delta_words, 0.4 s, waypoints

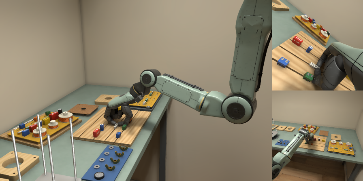R -86 492 1047, -8 100 3, -94 -9 33, 0, tips 23 43 128, 24 68 130, 8 52 79, -13 49 71. Camera 503, 0 30 95, 100 1 0

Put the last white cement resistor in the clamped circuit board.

R up 7t501503499i501497499m500501498r500501499
